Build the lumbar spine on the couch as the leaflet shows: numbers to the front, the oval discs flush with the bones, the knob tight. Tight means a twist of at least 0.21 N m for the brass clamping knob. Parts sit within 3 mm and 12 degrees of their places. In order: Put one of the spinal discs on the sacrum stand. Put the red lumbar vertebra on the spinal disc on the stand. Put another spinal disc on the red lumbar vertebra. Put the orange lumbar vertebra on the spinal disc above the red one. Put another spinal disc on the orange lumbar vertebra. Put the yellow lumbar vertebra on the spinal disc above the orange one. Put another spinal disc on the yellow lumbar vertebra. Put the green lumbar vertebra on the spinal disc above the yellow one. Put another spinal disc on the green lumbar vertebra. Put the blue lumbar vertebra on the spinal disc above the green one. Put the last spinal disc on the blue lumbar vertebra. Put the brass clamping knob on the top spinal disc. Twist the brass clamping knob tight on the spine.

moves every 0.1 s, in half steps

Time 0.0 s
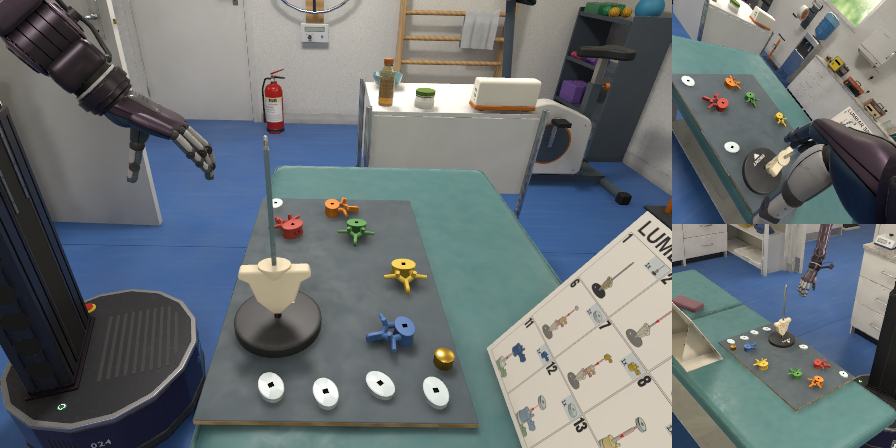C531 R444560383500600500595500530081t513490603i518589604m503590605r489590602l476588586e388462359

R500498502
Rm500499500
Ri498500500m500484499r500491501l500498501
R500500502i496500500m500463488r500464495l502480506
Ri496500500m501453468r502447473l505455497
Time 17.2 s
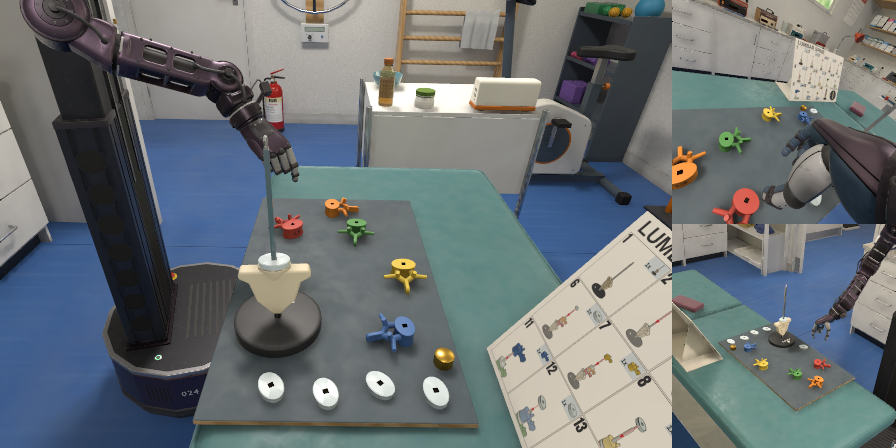C531 R477586442523595520567499425028t513512605i512567605m505536562r492534555l482533550e392517431

hold
hold
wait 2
R502500502
R502508502e501508496
R502524502e501524496
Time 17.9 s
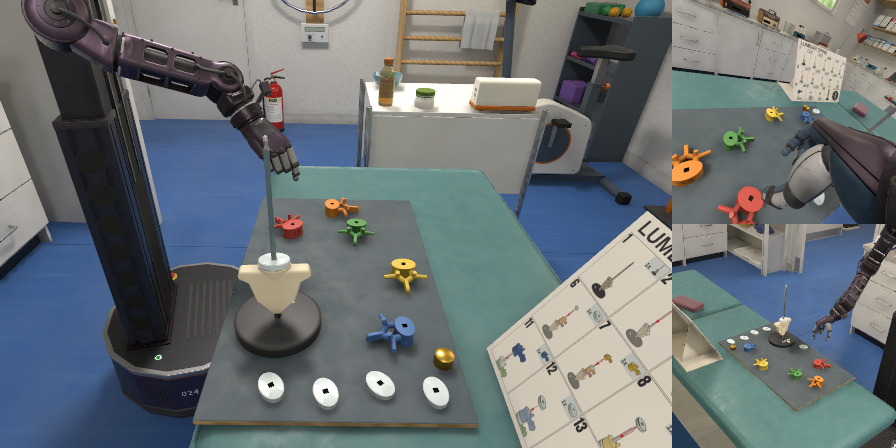C531 R477587443523595521567500426028t513512605i512567605m505536562r492534555l482533550e392518431

R500540500e500538498
R500552500e502546502
R502554502e501548504
R501552504e501548504
R502544502e500544500
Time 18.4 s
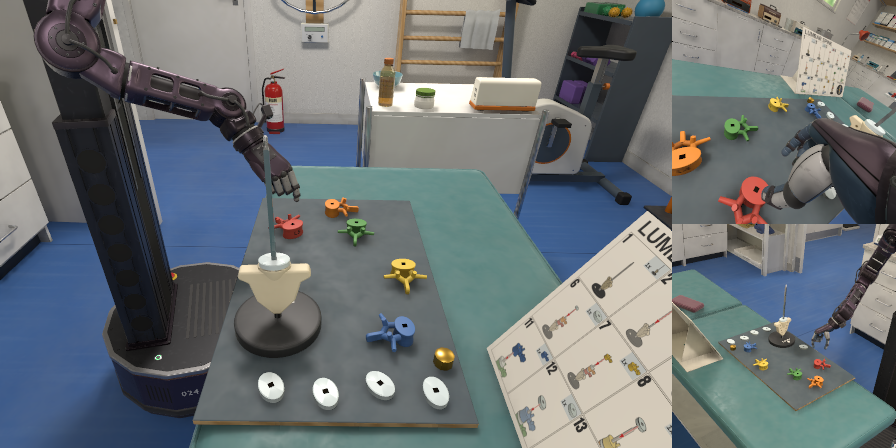C531 R477600443523595521567500426028t513512605i512567605m505536562r492534555l482533550e392529432

R500542502e498542498
R500538500e499540496
R500526502e498536491
Re497518493
R500502502
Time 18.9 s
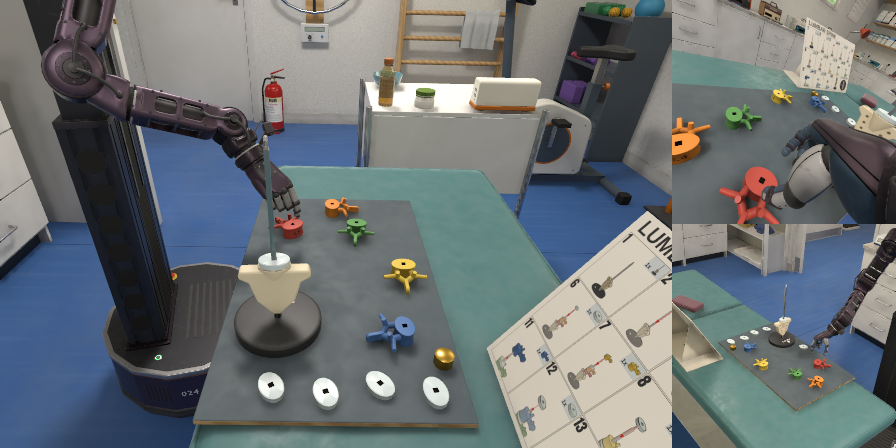C531 R477608443523595521567500426028t513512605i512567605m505536562r492534555l482533550e392539431

hold
R502502502
hold
hold
R503508505500498500500
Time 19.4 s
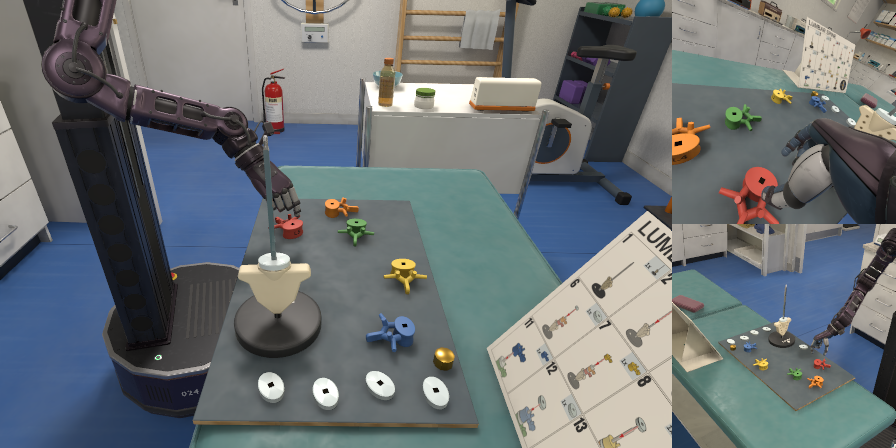C531 R477608443523595521567500426028t513512605i512567605m505536562r492534555l482533550e392538431

R509520508
R510536510
R510546510
R506546509
R503538505
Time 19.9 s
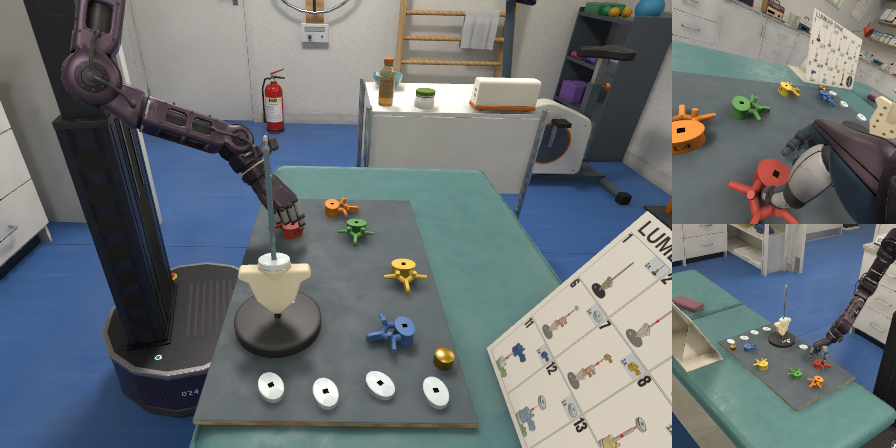C531 R479617444523595521568500426028t513512605i512567605m505536562r492534555l482533550e396542436

R500522502
hold
R500502502
Rt500502500i500498500
Rt500505500i500495500
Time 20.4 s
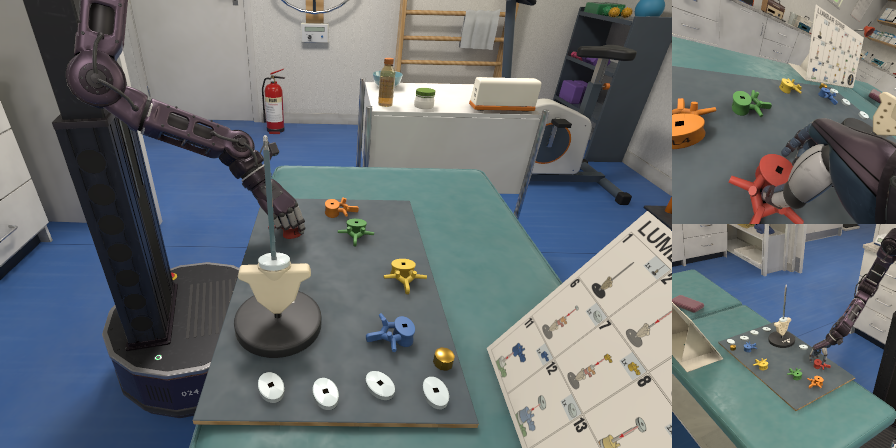C531 R479620444523595521568500426026t513513605i512566605m505536562r492534555l482533550e396543438

hold
Rt500505500i500495500
Rt500505500i500495500
Rt500501500i500499500
Rt500507499i501494499m500500499
Rt501513497i502488497m500500497r500500497l501500498
Rt501517496i502484496
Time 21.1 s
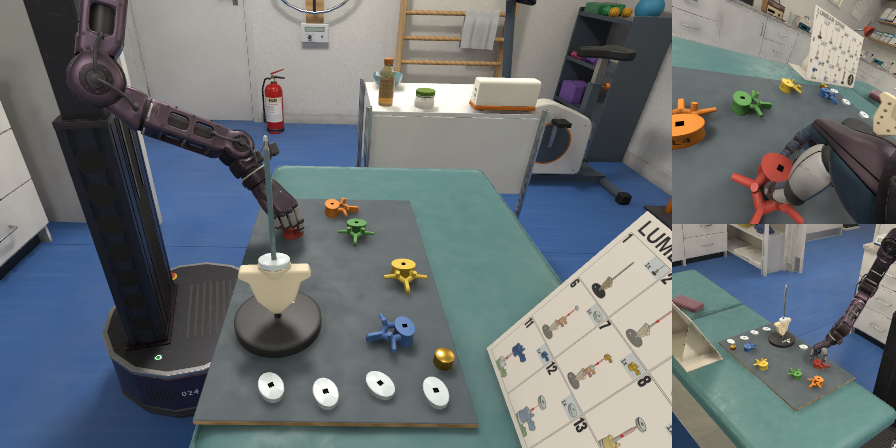C531 R479620444523595521568500426019t513517605i513561605m506536561r492534555l482533549e397543438

Rm500500497
Rt501517496i502483496m500500497r500500498l501500498
Rr500500498
Rm500500497r500500498l500500498
hold
Rt502517496m500500497r500500498l500500498
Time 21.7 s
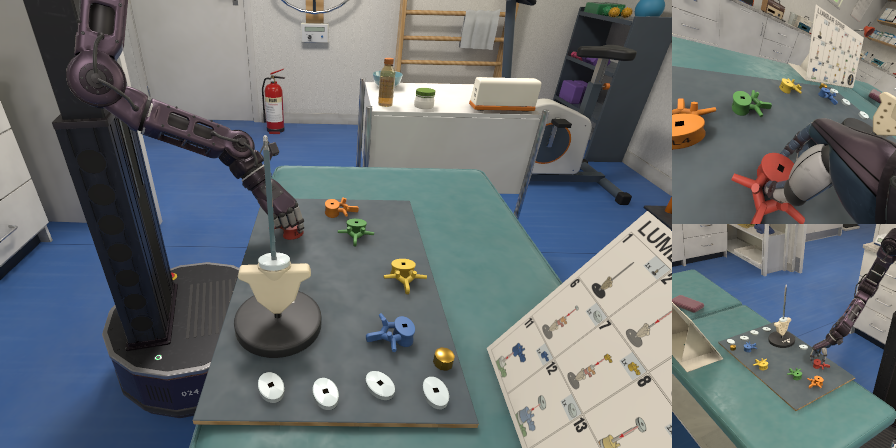C531 R479620444523595521568500426018t512518605i513561605m506537556r492534551l482533546e397543438

R500488502
R500474502
R504464503500492500500m500501499r500501498l500501499
R505462505500482500500
R512462514500472502500e517472442
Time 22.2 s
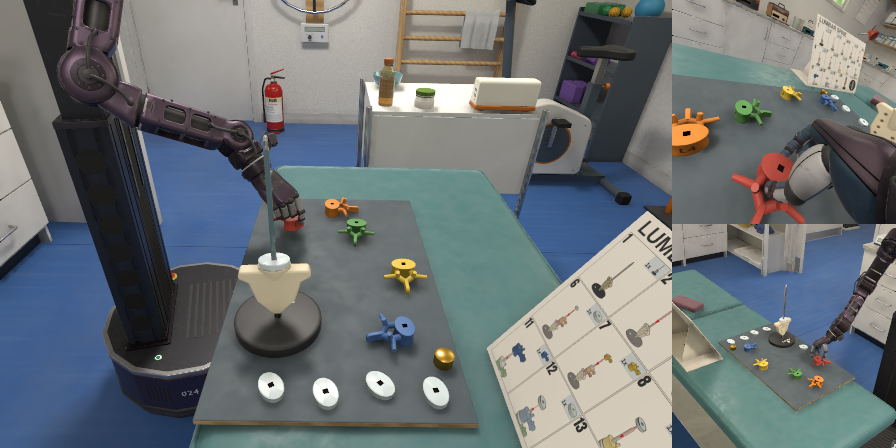C531 R479613445522595522572500430019t513518605i513561605m506537553r492535548l482534544e395541433

R516466523500464502500
R521466530501462504500
R524464537501460504500
R523460539501460504500
R524456537500460502500
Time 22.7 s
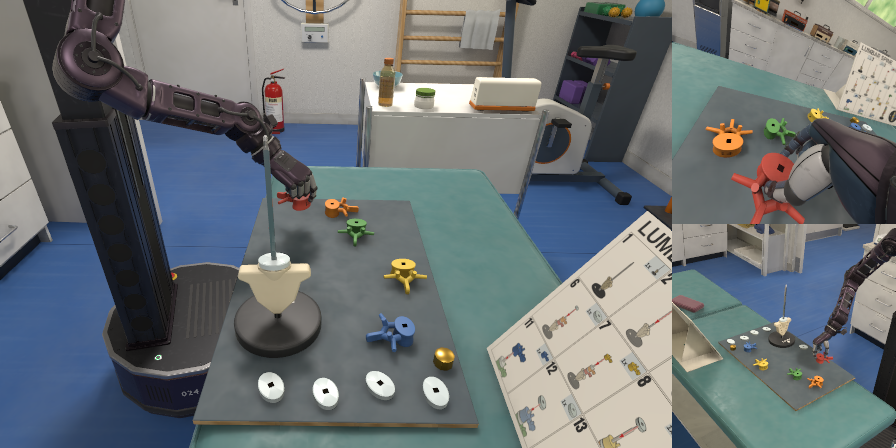C531 R484604453511596528590502457019t513518605i513561605m506537553r492535548l482534544e405533420

R522454537500460502500
R520452536500462502500
R518448534500462502500
R515444531500460502500
R513442529502460502500
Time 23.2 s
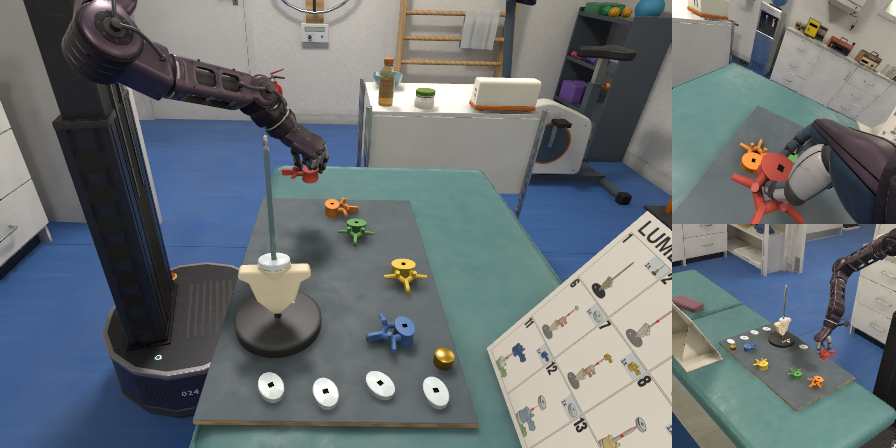C531 R488591461499596528600503491019t513518605i513561605m506537553r492535548l482534544e419522410

R511438528502462502500
R507434526500460502500
R504434523500460502500
R502432521500462500500
R503428519502460500500
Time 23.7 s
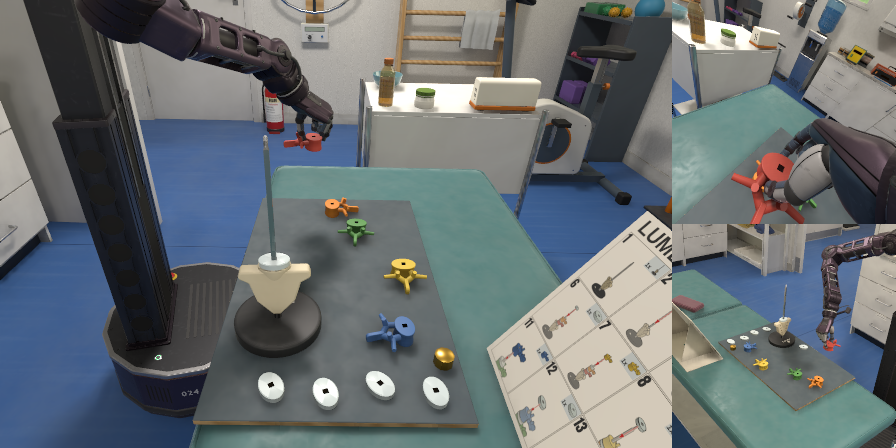C531 R489575467489596526597504526019t513518605i513561605m506537553r492535548l482534544e431506402

R499428516502460500500
R496428513502462500500
R492426513502462500500
R490424510502460498500
R488424508502460498500
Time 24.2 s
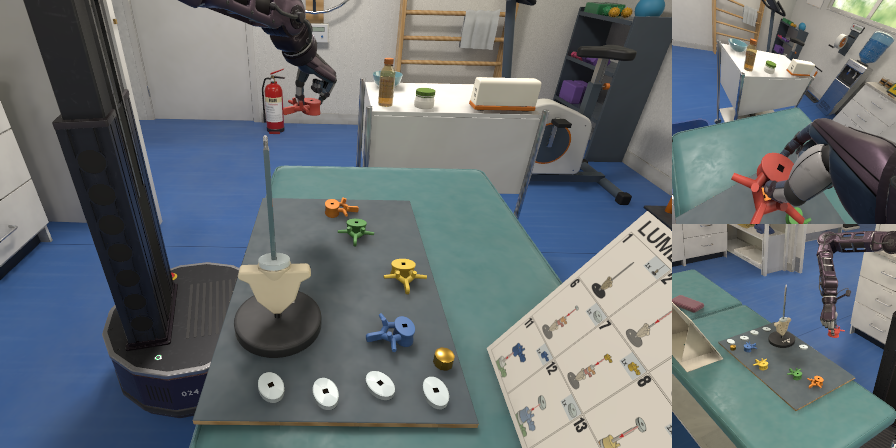C531 R488556470481596521582504557019t513518605i513561605m506537553r492535548l482534544e437491399

R485428505502460500500
R483430505504460501500
R481432503504460501500
R482436501504460501500
R480442500504460501500
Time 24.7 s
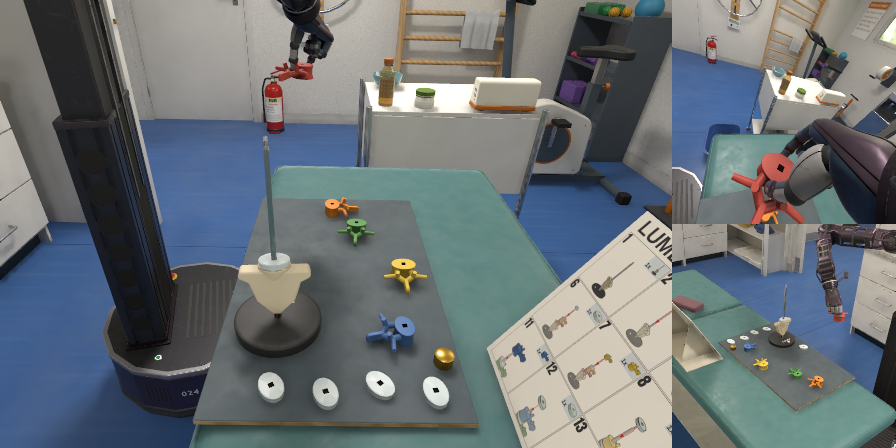C531 R483539470475595515557502582019t513518605i513561605m506537553r492535548l482534544e437482397

R482456501504462501500
R484474501504464501500
R487492504502470500500
R495504505500480500500
R499508506500490502500
